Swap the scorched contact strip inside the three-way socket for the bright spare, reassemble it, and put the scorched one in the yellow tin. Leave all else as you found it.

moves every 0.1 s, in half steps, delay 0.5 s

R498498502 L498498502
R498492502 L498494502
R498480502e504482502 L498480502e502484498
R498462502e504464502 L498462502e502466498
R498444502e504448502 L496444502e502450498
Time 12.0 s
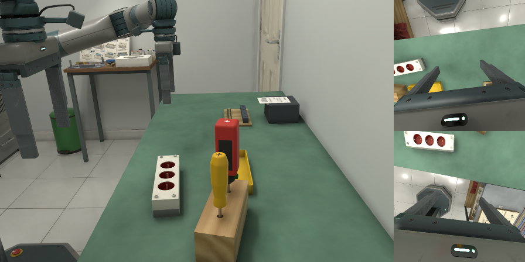C522 R431555382500600500499500400128e374503321 L475570499500600500501500600128e430516570

R496434502e504442504 L496434502e502444496
R498434502e504442504 L498434502e502444496
R498440502e504444504 L498440502e502446496
R498444502e504446502 L498446502e502450496
R498448502e504448502 L498450502e502452498
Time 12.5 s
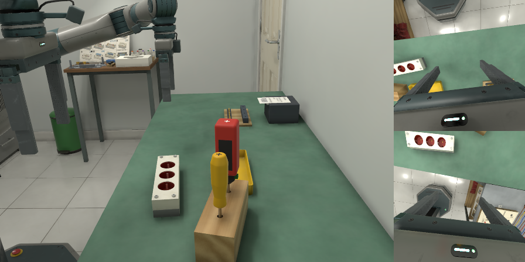C522 R431553382500600500499500400128e374500321 L475567499500600500501500600128e430513570

R498458502e504452500 L498460502e502458500
L498476502e502474500
hold
hold
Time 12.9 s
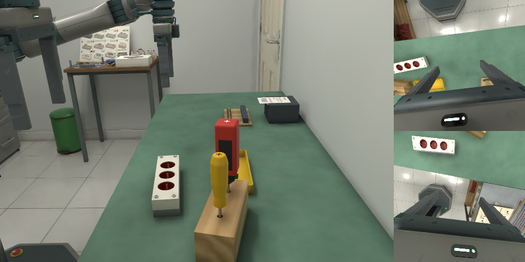C522 R431542382500600501499501400128e374490321 L474556499500600500501500600128e430503570

R498496502
hold
hold
hold
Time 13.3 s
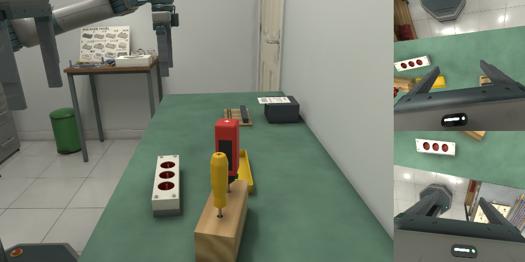C522 R431535382500600500499500400128e374482321 L474549499500600500501500600128e430495570

B503498499
B513493497
B526487495
B536481492
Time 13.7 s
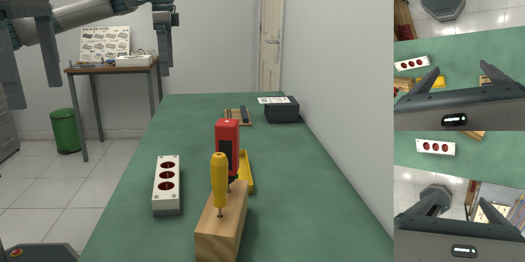C522 R431535382500600500499500400128e374482321 L475549499500600500501500600128e430495570

B540479491
B538480492
B529485494
B516492496
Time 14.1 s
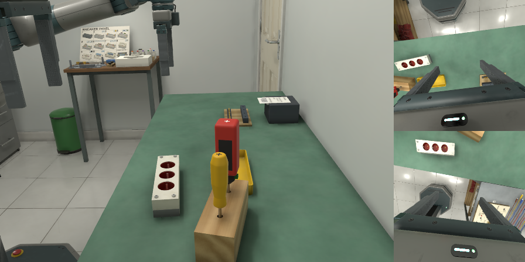C522 R432534381500600500499500400128e376482319 L476548497500600500501500600128e432495568

hold
hold
hold
hold
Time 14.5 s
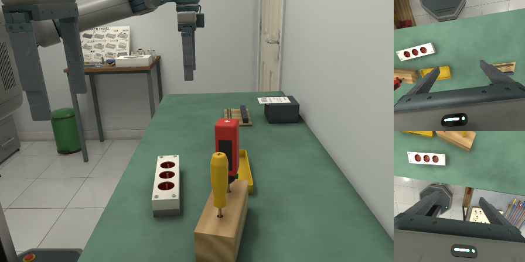C522 R450535367499600501496501400128e390482307 L497550482499600501504499600128e454495554

hold
hold
hold
L494496504
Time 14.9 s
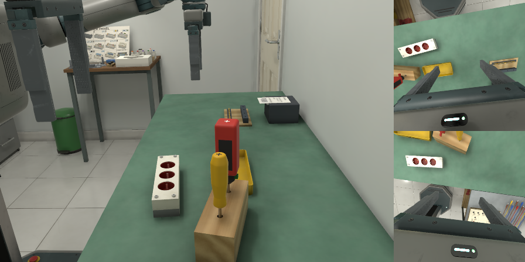C522 R449534366500600500496500400128e391481307 L497549481500600500504500600128e455494554

hold
hold
hold
R508500506500508500500 L496504494500492500500
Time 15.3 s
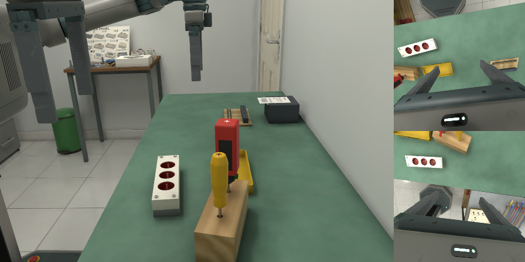C522 R451535366499600501496501400128e391482307 L498549480500600500504500600128e456495553

R516500511500516500500 L491508484500484500500
R531502517500526500500 L485514471500474500500
R541506520500536500466 L482520461500466500460
R549508522500542500500 L480524453500460500460
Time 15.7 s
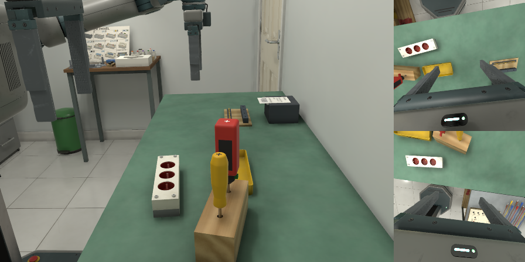C522 R450534366500600500496500400128e391482307 L498549481500600500504500600128e455495554

R553508524500544498500 L480528449500458500460
R555506526500546498500e546478536 L478528447498456500485
R555508526500546498500e546476538 L478528447498454498500
R555506526500546498500 L478528447498454498500
